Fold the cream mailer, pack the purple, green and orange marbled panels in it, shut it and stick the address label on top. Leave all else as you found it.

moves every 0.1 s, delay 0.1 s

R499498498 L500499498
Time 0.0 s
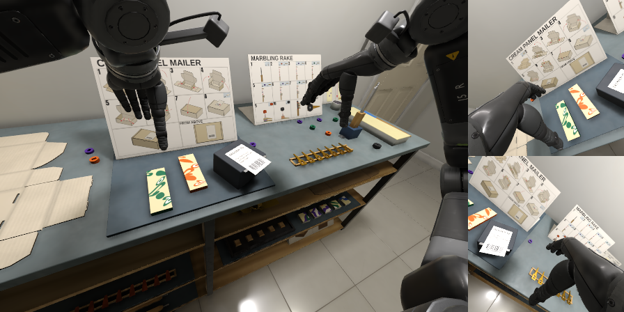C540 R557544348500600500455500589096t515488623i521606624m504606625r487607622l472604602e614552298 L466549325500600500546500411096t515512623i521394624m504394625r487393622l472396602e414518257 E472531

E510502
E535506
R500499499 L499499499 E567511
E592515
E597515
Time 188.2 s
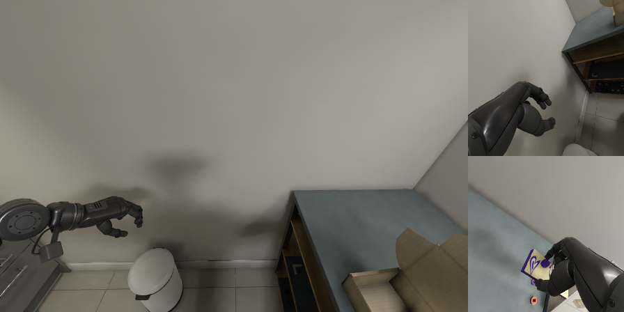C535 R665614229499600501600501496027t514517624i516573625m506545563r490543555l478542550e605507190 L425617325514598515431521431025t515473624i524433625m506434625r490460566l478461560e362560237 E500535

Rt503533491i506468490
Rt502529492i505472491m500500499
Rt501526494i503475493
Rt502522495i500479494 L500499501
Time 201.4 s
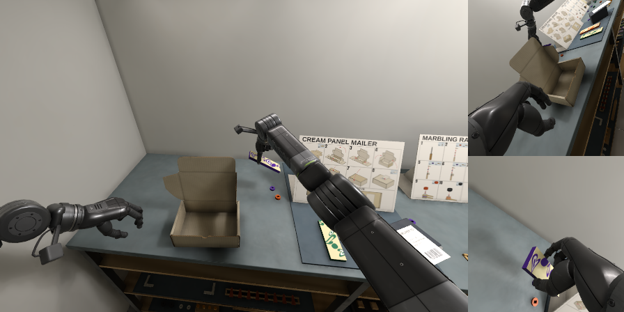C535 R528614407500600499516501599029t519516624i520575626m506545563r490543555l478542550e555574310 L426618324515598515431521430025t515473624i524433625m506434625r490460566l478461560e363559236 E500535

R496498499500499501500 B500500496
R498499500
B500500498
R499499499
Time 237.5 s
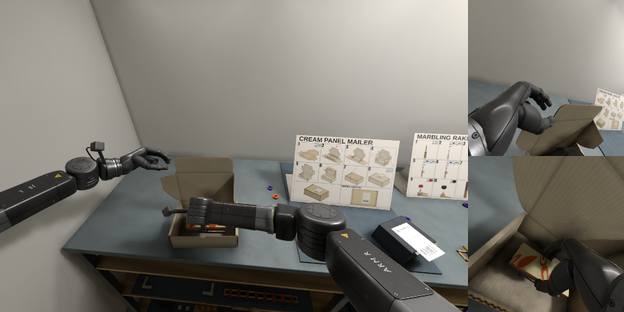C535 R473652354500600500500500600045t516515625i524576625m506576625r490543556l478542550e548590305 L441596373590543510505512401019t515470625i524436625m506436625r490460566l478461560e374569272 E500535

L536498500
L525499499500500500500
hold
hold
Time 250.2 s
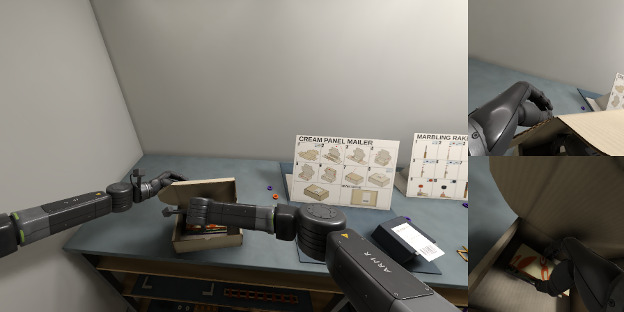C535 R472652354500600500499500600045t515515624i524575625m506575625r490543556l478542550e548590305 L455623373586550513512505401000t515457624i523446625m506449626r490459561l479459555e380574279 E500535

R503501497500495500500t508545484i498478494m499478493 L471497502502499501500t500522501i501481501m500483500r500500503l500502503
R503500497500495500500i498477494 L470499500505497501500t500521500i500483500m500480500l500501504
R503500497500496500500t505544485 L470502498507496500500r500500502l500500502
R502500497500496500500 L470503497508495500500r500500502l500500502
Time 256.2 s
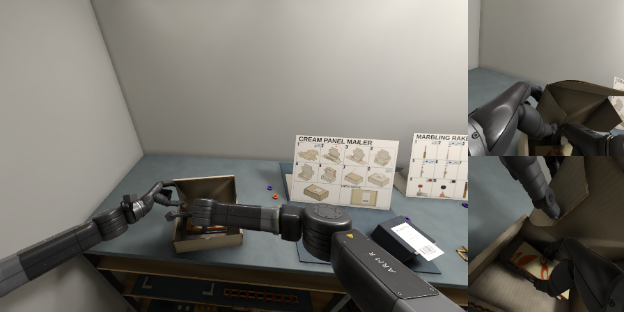C535 R473653354500600501489499599044t517515624i524575625m506574624r490543556l478542550e551591306 L452622361583548530523520405042t515483625i524426625m506426625r490460566l478461560e375590261 E500535

L504499503t501491498i499505499m500505498r500500498l501500498
L503500503t501494499i499505499m500505499
L503500503t501493499i500505499m500504499r500500497l501500498
L503499503t500494499i500504500m500504500r500499498l500499498
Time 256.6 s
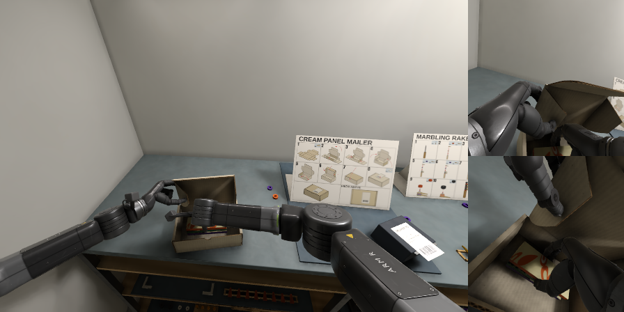C535 R473653354500600501489499599044t517515624i524575625m506574624r490543556l478542550e551591306 L453622362583548530523520405035t515478624i523428625m506429624r490460564l479461559e376590262 E500535

L503499503t500492499i500504500r500499498
L503499503t500491498i500505499m500505499r500499498l500499498
L503499502t501491498i500505499m500505499
L503499502t501491498i499506499m500506498r499500498l500500498
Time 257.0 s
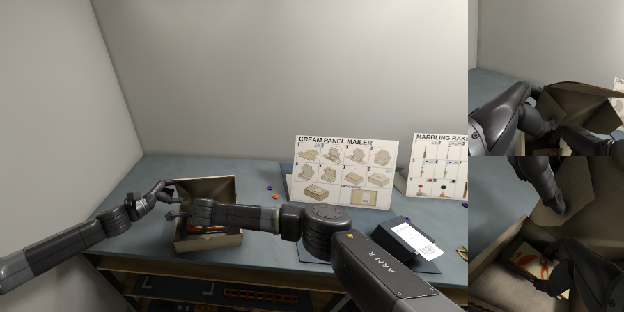C535 R473653354500600501489499599044t517515624i524575625m506574624r490543556l478542550e551591306 L454622363583548530523520405027t515474623i524432625m506432625r490459562l479460556e376590263 E500535

L504499503t501491499i499506500m500506499
L504499503t501491498i499506499r500499498
L503499503t501491498i500506499m500506499l500499499
L503499502t501490497i500507498m499507498
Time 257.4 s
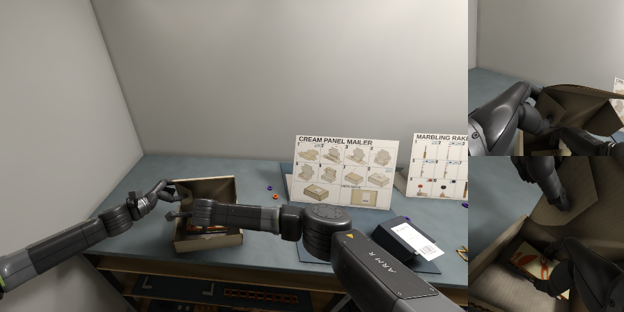C535 R473653354500600501489499599044t517515624i524575625m506574624r490543556l478542550e551591306 L455622364583548530523520405016t515467623i523437624m506437624r490459560l478460555e377590264 E500535

L503499502t501491498i500507499r500499498l500499498
L503499502499500500500t501492498m500505499
L502501502t501493498i499505499m500505499r499499498l500499498
L502503502t501493498m500505499
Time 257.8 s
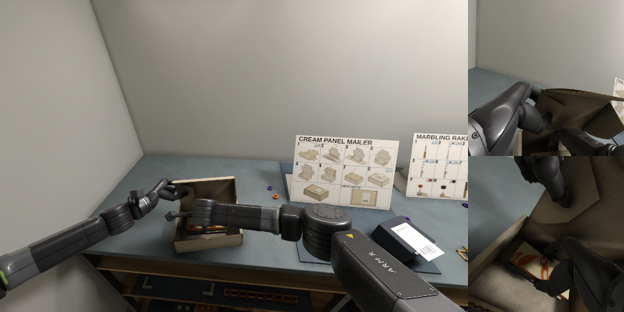C535 R473653354500600501489499599044t517515624i524575625m506574624r490543556l478542550e551591306 L456622365583548530523520405005t515462621i523442624m506442623r490457558l478459553e377590265 E500535

L502503501t501490497i499506498m500506498r500500498
L502503501500500500500t501488496i499507498m500507498r500500499
Lt501486495i499508497m500508497
hold
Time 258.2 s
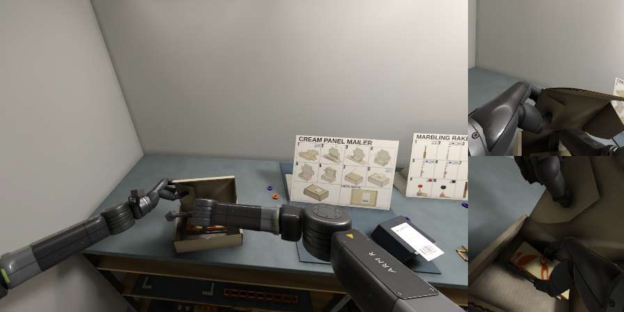C535 R473653354500600501489499599044t517515624i524575625m506574624r490543556l478542550e551591306 L456622365583547530523520405003t515461622i523443624m506443623r490457556l478458551e377590266 E500535

Lt501485494i499510496m499510496
Li499510497
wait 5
R501497500
R502495499
hold
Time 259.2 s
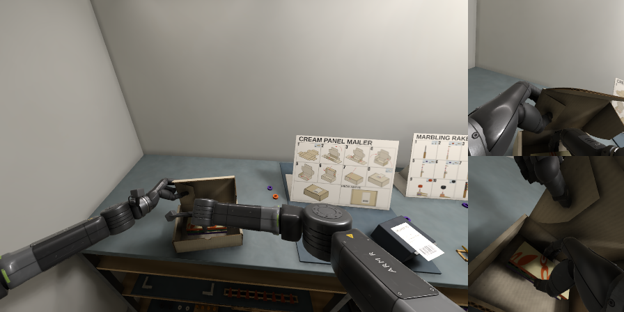C535 R473653354500600501489499599044t517515624i524575625m506574624r490543556l478542550e551591306 L456622365583547530523520405003t516461622i524444624m506444624r490457556l478458551e378590266 E500535

R502498499
hold
R501498499 Lt499485494
hold
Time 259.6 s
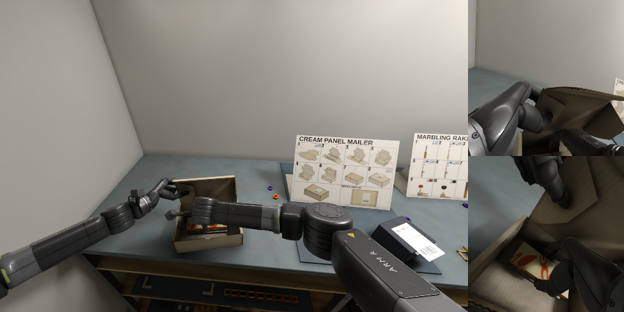C535 R473652354500600500488500599044t517515624i524575625m506574624r490543556l478542550e552590306 L456622365583547530523520405003t516461622i524444624m506444624r490457556l478458551e378590265 E500535

Rt501524495i499489498m500489497
Rt501500500i500499500m500499500
Rt500499500i500501500m500501500
Rt500499500i500502500m500502500
Rt499500500i500502500m500502500
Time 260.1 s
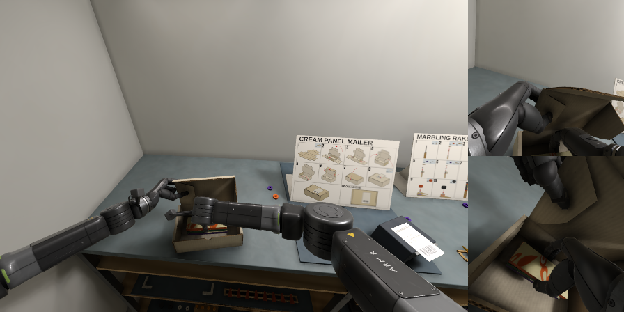C535 R473652354500600500488500599048t517512625i524576625m507575625r490543556l478542550e552590306 L456622365583547530523520405003t515461622i524444624m506444624r490457556l478458551e378590265 E500535

Rt500499500i500503500m500502500
Rt499493499i500508500m500508500r500500503l500499503
Rt499495500r500499504
Rt499498500i500504500m500505500r500498507l501498506
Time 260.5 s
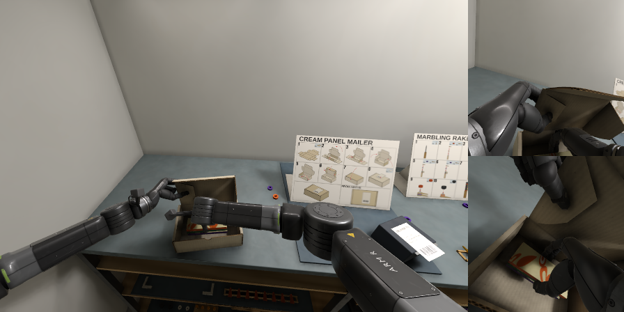C535 R473652354500600500488500599055t517510624i524580625m507579625r490543556l478542551e552590306 L456622365583547530523520405003t515461622i524444624m506444624r490457556l478458551e378590265 E500535

Rl500499503
Rt499502500m500502500r499501503l501498503
Rr500500502l501499503
R502493498r500500502 Lt499486495i497510496
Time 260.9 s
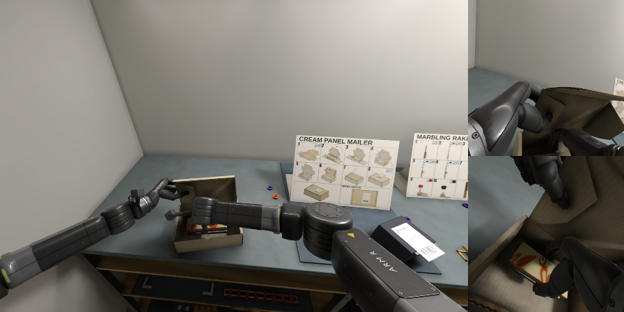C535 R473652354500600500488500599061t516508624i524584625m507583625r490541563l478540556e552590306 L456622365583547530523520405003t515461622i524444624m506444624r490457556l478458551e378590265 E500535

R503482496t500501500m499502501
R506470489r500499501l500500501
R509463479r500499501
R511463468m500499500e518486505
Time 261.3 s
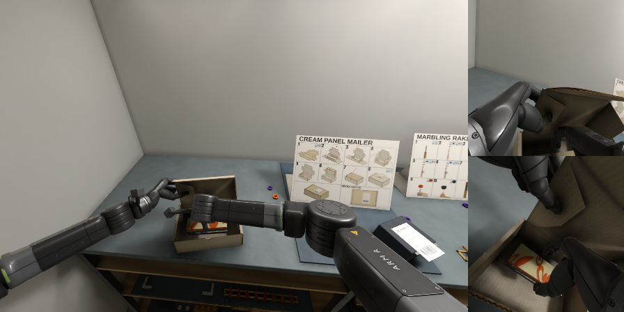C535 R474646352500600500489500599061t515509624i524584625m506585626r490541565l479539559e554588307 L456622365583547530523520405003t515462622i523444624m506444624r490457556l478458551e378590265 E500535

R512467458e517488504
R510470452502500500500e512491503
R507469450505500501500e506494502
R504466451508500501500e498493502
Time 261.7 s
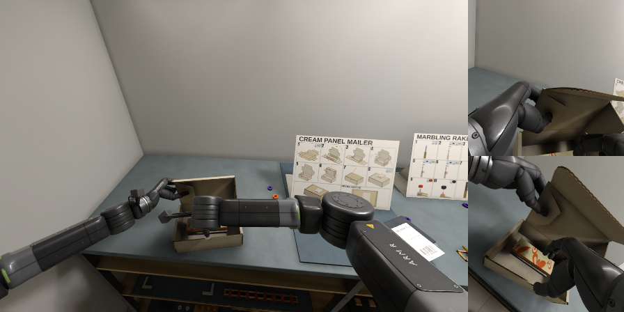C535 R478633337500600502489498599061t515509624i524584625m506585626r490540566l479539559e561584308 L456622365583547530523520405003t515462622i523444624m506444624r490457556l478458551e378590265 E500535

R502463452510500501500e491491503
R501463452512500501500e483490504 L503504496503500501500
R501462452513500501500e476481506 L504505490508500501500
R501470462510500501500e476476506 L505507485512500502500t498485495
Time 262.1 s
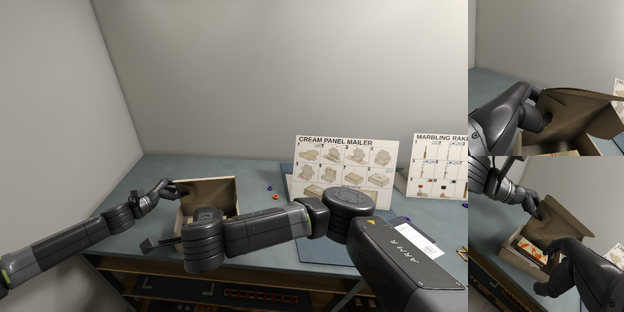C535 R479619319498599515489484598061t515509624i524584625m506585626r490540566l479539559e559581309 L456622365583547531523521405003t515462622i523444624m506444624r490457556l478458551e378591265 E500535

R501483479e485482504 L504509484514500502500
R502496493 L504511485515500502500
L504512486515500502500
L504514486515499502500
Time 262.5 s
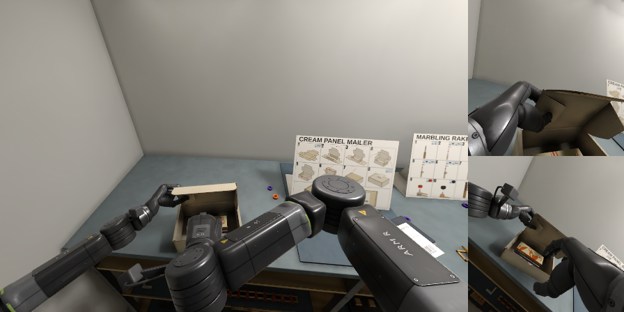C535 R479612310496597524489475596061t515509624i524584625m506585626r490540566l479539559e554575311 L457624360582542538522539410003t514461623i523444624m506443624r490457556l478458551e383606254 E500535

L503515487515499502500
L503517488515499502500
L503518489514500502500
L503519490514500502500
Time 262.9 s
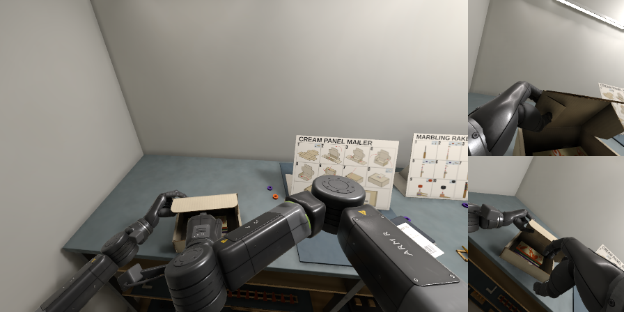C535 R479612310497597524489476596061t515509624i524584625m506585626r490540566l479539559e553575311 L457626355581535547521557421003t514461623i523444624m506443624r490457556l478458551e394621243 E500535

L502520492514499502500
L502517495511499502500
L501510497506499501500t500486494i499509496m499512494
hold
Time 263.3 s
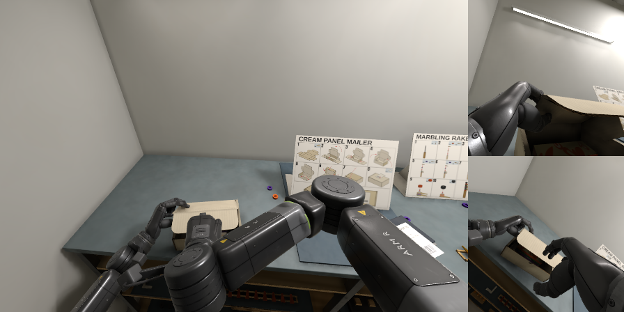C535 R479612310497597524489476596061t515509624i524584625m506585626r490540566l479539559e553575311 L457632351580528553520571433003t512462623i522445624m506442624r490457556l478458551e406630236 E500535

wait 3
Lt502485494i499507497
hold
R501499501
hold
hold
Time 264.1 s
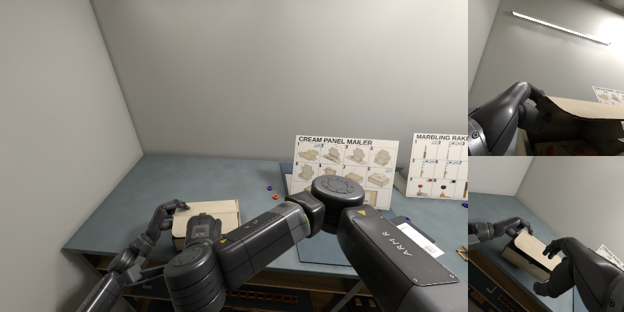C535 R478612310497597524489476596061t515509624i524584625m506585626r490540566l479539559e553575311 L457632351580526554520573434003t513462623i524446623m506443624r490457556l478458551e408631236 E500535

hold
R496503521502501500500
R491506542504501500500
R488508555504502500500e503494501 Lt503485495
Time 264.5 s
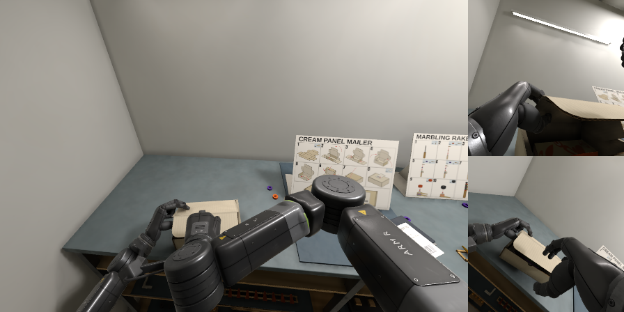C535 R477612315497597525490474596061t515509624i524584625m506585626r490540566l479539559e553575311 L457632351580527554520573434003t513462623i524446623m506443624r490457556l478458551e408631236 E500535

R488509552504502500500e500495501 L500502501
R491513541505501501500e498500500
R494517530506500501500
R498522517507500501500
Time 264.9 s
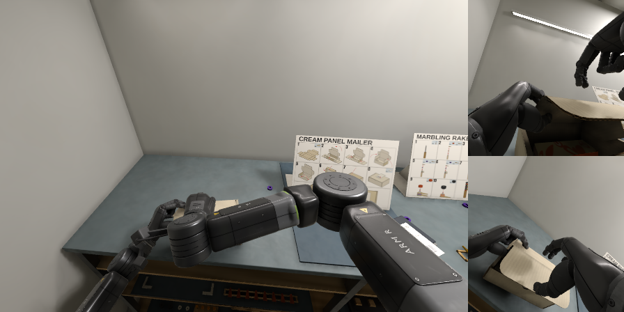C535 R473617333498595531491469595061t515509624i524584625m506585626r490540566l479539559e554573311 L457632351580526553520573434003t513462623i524446623m506443624r490457556l478458551e408631236 E500535

R499523510509500501500
R500522506511500501500
R500519508510500501500
R500515511502500501500 Lt504482493i498508497m500514493
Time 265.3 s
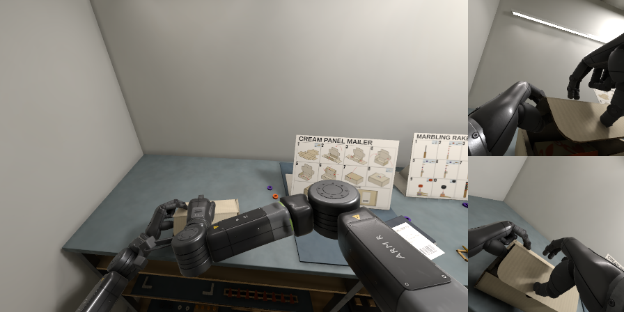C535 R472625338497591542492458590061t515509624i524584625m506585626r490540566l479539559e553578310 L457632351580527554520573434003t513463623i523446623m506443624r490457556l478458551e408631236 E500535

R500513515493500500500t500501500e502500500 L501500500
R500512517486500499500e502496501
R500510517484500499500
R500507511489500499500
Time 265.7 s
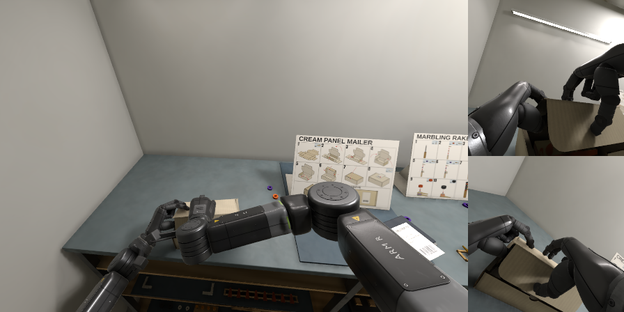C535 R472631343498595533492467594062t515508624i524584625m506585626r490540566l479539559e553579310 L457633351580527554520572434003t513463623i523447623m508444624r490457556l478458551e408631236 E500535

R501502504495500500500t500503500
Rt501504501 Lt506481493
hold
Rt501505501
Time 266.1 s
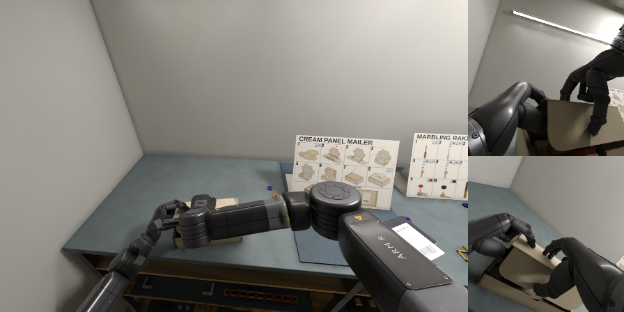C535 R472632345498597525491475596062t514507625i524584625m506585626r490540566l479539559e554579310 L457633351580527554520572434003t513463623i523447623m508444624r490457556l478458551e408631236 E500535

R501500500t501503500i500499500m500499499 Lt503490497i499503499m498507497
Rt501508500i499496500m500496499r500500499l500501499 L501498499t499500500i500501500m500501500
Rr500500498l500501498 L501497500t500501500i500499500m500499500
Rt501507500r500500497 L502497500t500501500i500498500m501498500
Ri500498500l500500498 L497497500t501501500i500497500m500498500
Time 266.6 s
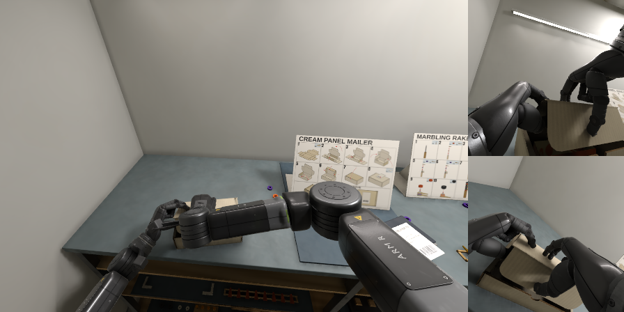C535 R472632345498597525491475596059t514509625i523583625m506583625r490540564l479540558e554579310 L457633351580527554520572434006t512466624i523446624m508443624r490457556l478458551e408631236 E500535

Rr500501498l500500498 L487497499t501502500i500497500m500497500
Rr500501498l500501498 L479497498t502507500i501492501m500493500r500501502l501502502
Rr500500497l501501498 L476497498t503507499i501491501m499493500r500502506l500501503
Rt500503500i500499500m500498500r500500497l501501498 L478497500500501501500t504505500i500492501m498495501r500501505l501502505
